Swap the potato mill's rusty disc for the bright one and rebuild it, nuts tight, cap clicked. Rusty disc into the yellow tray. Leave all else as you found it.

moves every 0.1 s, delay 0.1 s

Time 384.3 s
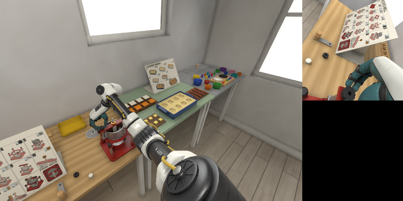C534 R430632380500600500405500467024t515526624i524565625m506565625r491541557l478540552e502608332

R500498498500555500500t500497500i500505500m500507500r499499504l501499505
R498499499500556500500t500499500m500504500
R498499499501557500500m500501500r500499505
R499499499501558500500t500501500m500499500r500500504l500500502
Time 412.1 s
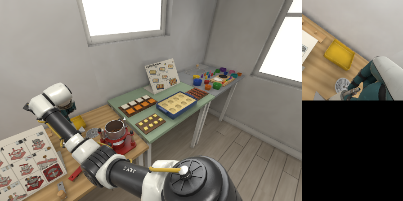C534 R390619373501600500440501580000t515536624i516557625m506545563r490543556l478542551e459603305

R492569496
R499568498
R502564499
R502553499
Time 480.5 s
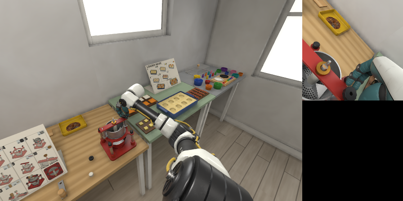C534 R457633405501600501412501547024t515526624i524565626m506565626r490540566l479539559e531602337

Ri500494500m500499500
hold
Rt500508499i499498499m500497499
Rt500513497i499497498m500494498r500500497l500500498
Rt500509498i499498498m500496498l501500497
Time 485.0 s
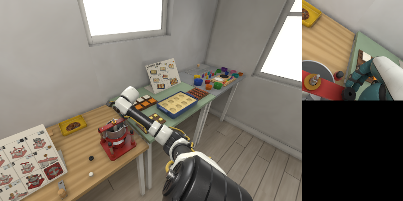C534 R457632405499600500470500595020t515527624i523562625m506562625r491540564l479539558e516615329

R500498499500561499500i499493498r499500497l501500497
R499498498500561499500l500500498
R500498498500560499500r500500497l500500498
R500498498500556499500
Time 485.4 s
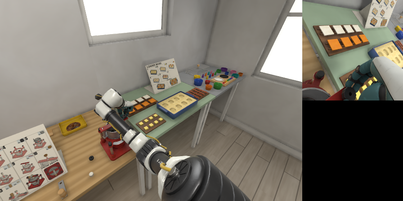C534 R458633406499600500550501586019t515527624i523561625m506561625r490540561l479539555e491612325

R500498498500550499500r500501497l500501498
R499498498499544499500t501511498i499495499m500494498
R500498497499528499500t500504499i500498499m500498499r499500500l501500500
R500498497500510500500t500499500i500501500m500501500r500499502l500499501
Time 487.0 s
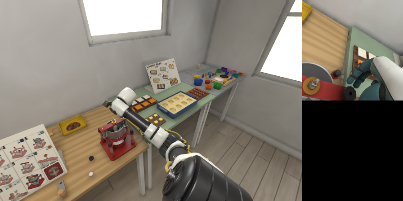C534 R457633405502600500443501582033t515523624i524570625m506571625r490540566l479539560e528608334

R500497500500455502500t500504500i500496500m500495500
R499497500500474502500t500504500i500495500m500495500
Rm501495500
Rt500499500i500495500m501495500
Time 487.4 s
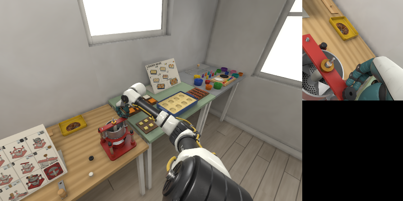C534 R457632405500600501410500544023t515527624i524565625m506565625r490540566l479539560e532602337

Ri500495500m500500499
R501498499499500500500i500495500m500501499
Rt500507499i499499500m500497499
Rt500513497i499497498m500493498r500500498l500500498
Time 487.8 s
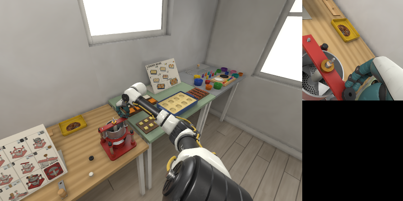C534 R457632405500600500410500543022t516525625i524561626m506564625r490540566l479539560e532601338

Rt500510498i499498498m500494499r500500497l501500497
Rt500510497i499496498
R500498499500504500500t500511498i499495499m499494498r500500497l501501497
R500499499500520500500r500500497
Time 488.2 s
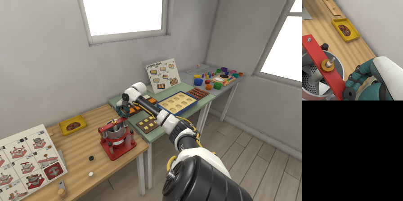C534 R457632405500600500410500543020t516528624i524562625m507563626r490540563l479539557e532601338

R500499499500538500500t500511497m499493497r500500497l500500498
R500499498500551500500i499495498r500500497l500500498
R500499499501557500500t501513496i499494498m500493497l500500498
R500499499501560499500t501514496m500492497r500501497l500501498
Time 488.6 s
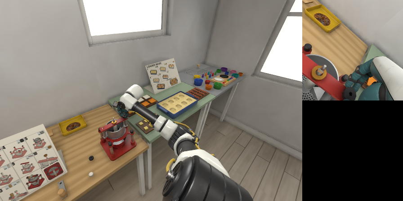C534 R457632405500600499436500577019t515528624i524562625m506563625r491540560l479540554e529607334

R500499499500560499500i499494498l500501498
R500498499500561499500
R500498498500561499500r499501499l500501499
R500499498500561499500
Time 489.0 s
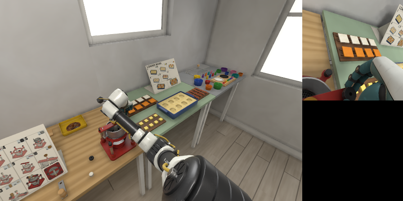C534 R458632406499600500523500597019t515528624i524561625m506562625r491541557l479541552e499615325

R500498498500560499500
R500498498500553499500t502514496r500502499
R500498497500546499500
R501498497500535500500t501507498i500497499m500496498r500501500
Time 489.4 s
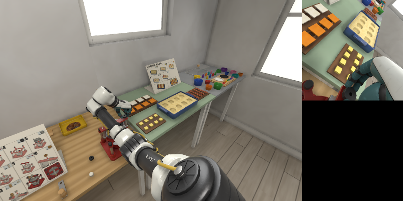C534 R458633406500600500584500554019t514528624i524561625m506563625r490543556l478542551e479602327

R500498497500518500500t500499500i500499500m500499500r500499500
R500498498500496500500t500498500i500502500m500502500
R500498498500477500500t500496500i500504500m500504500r500499500
R501498498500464500500t500495500i500508500m500507500r500499502l500499501
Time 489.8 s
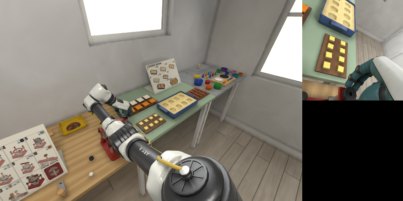C534 R458632405500600500592500540023t514526624i524563625m506565625r490542556l478542551e479601327

R501498499500454500500t501497500i499508500m500507500r500498506l500499503
R500498499500446500500i500505500m500504500l500499503
R501498499500442500500m500501500l501498504
R500498498500439500500r500500502l501499505
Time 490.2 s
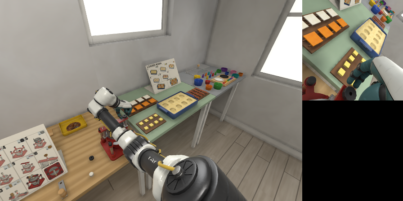C534 R458633406500600500557500582034t515522624i523571625m506572625r490540561l478541554e490612325

R500498499500439500500r500500502
R500498499500440501500r500500502l500500502
R500497498500440501500r500500502l500500502
R499497498500440501500t500503500i500497500m500496500r500500502
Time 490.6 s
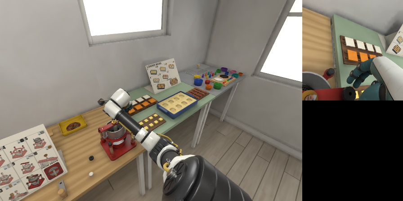C534 R457633406501600500468500595034t515522624i524571625m506571625r490540564l479539558e522612331

R499497498499444501500t500504500i500496500m500495500
R500497499499451501500i500495500m500495500
R500497499499466502500t500503500i500495500m500495500
R499497500t500503500i500495500m500495500
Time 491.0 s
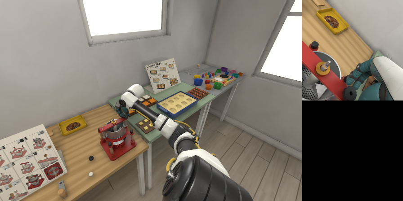C534 R457633405501600501413501549025t515526624i524566625m506566625r490540566l479539560e531602337

Rt500503500i500495500m500495500
R500498499500502500500t500499500i500495500m500500499
R501498499500514500500i500495500m500501499
R501499499500531500500t500505499i499499499m500496499l500500499
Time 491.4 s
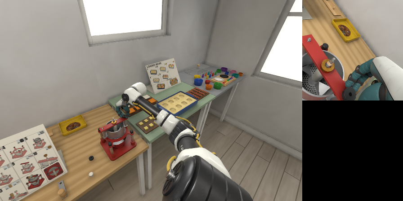C534 R457632405500600500410500544022t515525624i524562626m506564625r490540566l479539560e532602337

R501499499500546500500t501511498i499497499m500493499r500501498l500500498
R500499499500554500500t501513497i498496498m500493498r500500497l501500497
R500498499500558500500t501512497i499493498m500493497r500500497
R500499499500560500500t501513497m499492497r500500497l501501497
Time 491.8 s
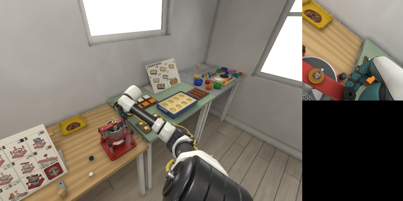C534 R457632405499600500454500589019t515527624i524561625m506562626r490540563l479539557e521612331

R500499499500562499500r500500497
R500499499500561499500t502514497r500500497l500500498
R500498498500560498500m500493497r500500497l500500498
R500498498500561499500l500500498
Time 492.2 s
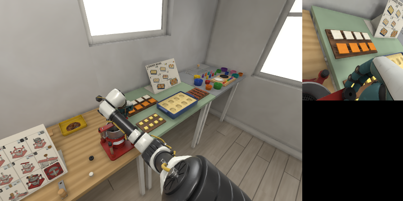C534 R458633406499600500534500594019t515527624i524560625m506562625r490540560l479540555e496614325

R500498497500556499500
R500498498500549499500r500501498l500501498
R500498497499540499500t501509498i499496499m500494498r500501499
R500498497499524500500t500503499i500499499m500498499r500500501l500500501
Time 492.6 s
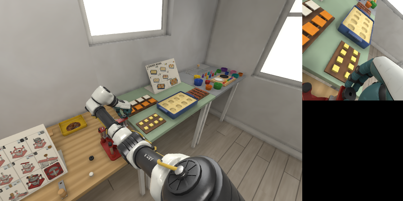C534 R458632406500600501589500546019t514528624i524561625m506562626r491541557l479541552e478599328

R500498498500506500500t500499500i500501500m500501500
R501498498500485500500t500496500i500503500m500503500
R501498498500469500500t501495500i500506500m500506500
R501499498500457500500t501494500i499509500m500508499r500500502l501499502
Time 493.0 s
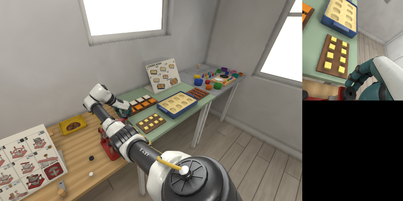C534 R458632405500600500591500541023t514526624i525563625m506565626r491540559l478540553e478599328

R500498499500449500500t501498500r500498503l501498503
R500498499500443500500i499503500m500502500r500498503
R501497499500440500500t500501500r500500502l500499502
R500498499500439500500t500501500r500500502l500500502
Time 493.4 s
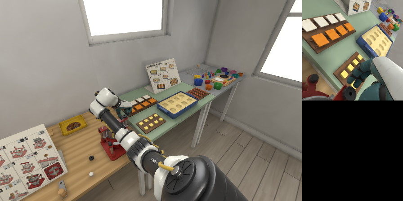C534 R458633406500600500538500593035t515522624i523571625m506572625r491539562l479539556e500615325

R500498499500439501500
R499498498500440501500r500500502l500500502
R500497498500440501500
R499497498499443501500t500505500i500495500m500495500r499501502l500501501
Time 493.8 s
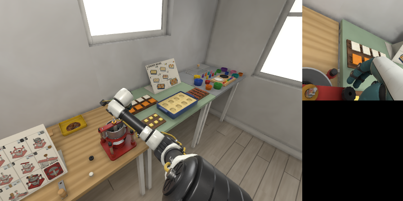C534 R457633405501600500456500590033t515522624i523571625m506571625r491539564l479538559e525610332

R500497499499448501500
R500497499499458502500t500505500i500495500m500495500
R500497500500478502500t500504500i500495500m500495500
Rt500499500i500495500m500495500
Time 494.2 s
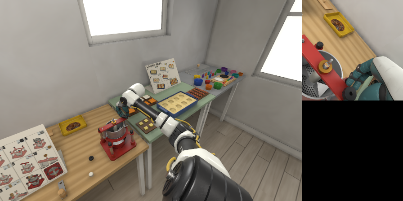C534 R457632405501600500410500544023t515527624i523565625m506566626r490540566l479539559e532601338

Ri500495500m500497500
Rt499503499i500499499
Rt500510498i500498499m500497498r500501499
Rt500515496i499496498m500495497r500500497l500500497
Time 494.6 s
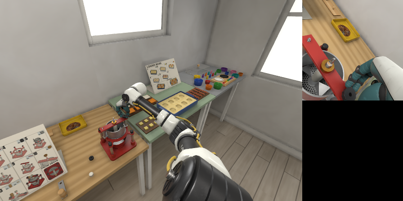C534 R457632405500600500410500543021t516527624i524563625m506563626r490540566l479539559e532601338

Rt500516496i499494498m500493497
Ri499493498r500500497l501500497
R500498499500503500500m500492497r500500497l501501498
R500498499500518500500l501501498
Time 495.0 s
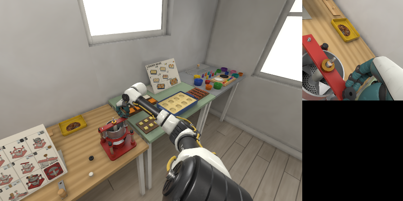C534 R457632405500600500410500544019t516528624i524562625m506563625r490540562l479540556e532601338

R500498499500536500500r500500497l500500498
R500498498500550500500
R500499499500556500500t501514496r500501497l500500498
R499498499500560500500
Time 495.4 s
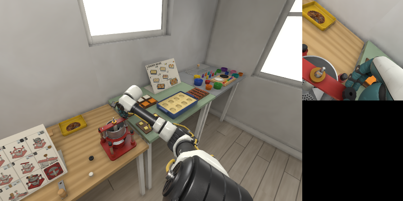C534 R457632405499600500450500587019t515528624i524562625m507564625r490540559l479540553e526610332

R499498499500561499500
R500498498500561499500r500501499l500501498
R500498498500560499500
R500499498500560499500
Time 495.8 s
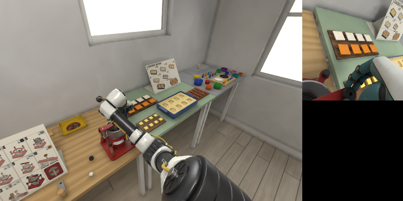C534 R458632406499600500531500595019t515528624i524562625m507563625r490541557l478541551e500615325

R500498498500559499500t502515496r500501499l500501500
R500498498500553499500
R500498497499547499500
R501498497499536499500t501508498i499497499m500495498
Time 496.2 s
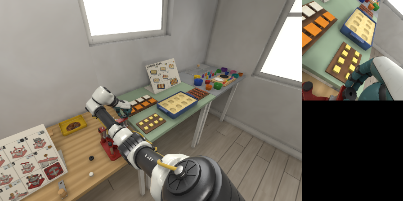C534 R458633406500600500587500549019t515528624i524562625m507564625r490542556l478542551e480602327

R500498497500520500500t500501500i500499500m500499500
R501498498500499500500t500498500i500502500m500502500
R500498498500479500500t500496500i500504500m500504500
R501498498500466500500t500494500i500507500m500507500r500499502l500499501
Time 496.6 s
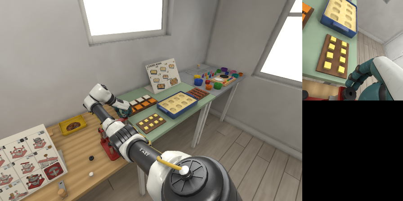C534 R458632405500600500590500544024t515526624i524565625m507566626r490542556l478542551e478600327

R501498498500455500500t500496500i500507500m500506500r500499504l501498505
R501498499500446500500m500503500l500499503
R500498499500441500500i500501500r500499506l501498503
R500498499500440500500t500501500l501498503
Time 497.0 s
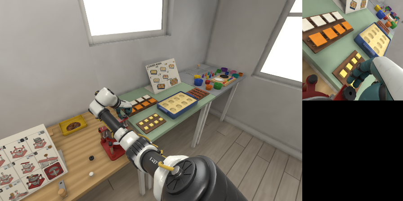C534 R458633406500600500541500591034t515522624i524571625m507572626r490541561l478540555e496614325

R500498499500439501500r500500504
R500498498500439501500r500500502l500500502
R500497498500440501500r500500502
R499497498500440501500t500502500i500498500m499497500l500501502
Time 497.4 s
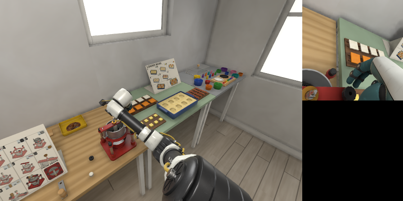C534 R457633405501600500460500592033t515523624i524570625m507572626r490540565l479539558e522613331

R499497498499444501500t500505500i500495500m499494500
R499497499499450501500m500494500
R500497500499464501500t500504500i500495500m500494499
R500497500500483502500t500501500i500495500m500494499
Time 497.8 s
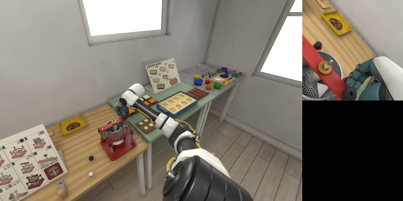C534 R457632405501600501411501546023t516527624i524565625m506565626r490540566l479539559e531602337

Rt499499500i500495500m500499500
R500498499500501501500i500495500
R500498499499513500500i500495500
R500499499499529500500t500505499i499499499m500497499
